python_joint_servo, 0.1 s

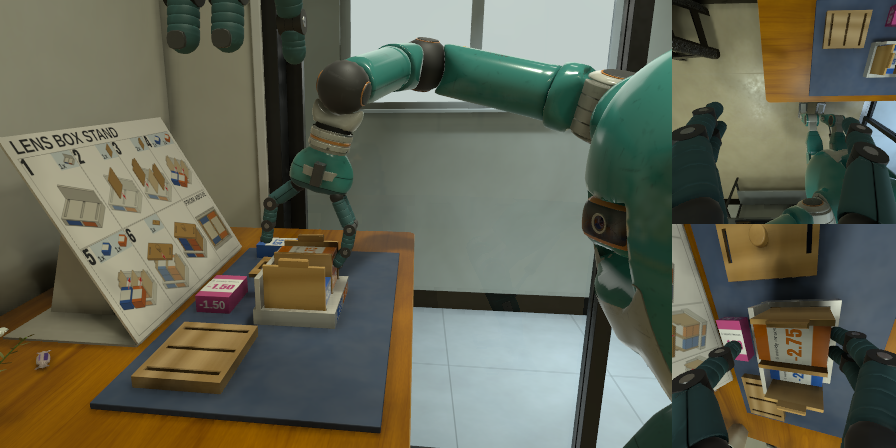R joints 129 54 -87 105 87 -78 -103, 545 -57 842, 27 1 -96, -96 -6 -27, 97, tips 0 -57 145, 12 57 147, -12 57 146. L joints 164 90 -98 91 -61 115 -52, 454 340 1102, 0 0 -100, 0 -100 0, 126, tips 0 75 145, 12 -74 147, -12 -74 147. Torso joints 327. Base. Camera 334 663 1070, 21 -94 -25, -98 -22 -1
right.servo_j([2.247, 0.938, -1.517, 1.838, 1.515, -1.364, -1.792])
right.gripper.move(0.097)
right.move_thumb(0.000, -0.057, 0.145)
right.move_index(0.012, 0.057, 0.147)
right.move_middle(-0.012, 0.057, 0.146)
left.servo_j([2.866, 1.564, -1.712, 1.586, -1.059, 2.011, -0.909])
left.gripper.move(0.126)
left.move_thumb(0.000, 0.075, 0.145)
left.move_index(0.012, -0.074, 0.147)
left.move_middle(-0.012, -0.074, 0.147)
torso.move(0.327)
base.move(0.000, 0.000, 0.000)

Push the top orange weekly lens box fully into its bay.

right.servo_j([2.261, 0.949, -1.507, 1.858, 1.528, -1.379, -1.782])
right.gripper.move(0.100)
right.move_thumb(0.000, -0.059, 0.145)
right.move_index(0.012, 0.058, 0.147)
right.move_middle(-0.012, 0.058, 0.146)
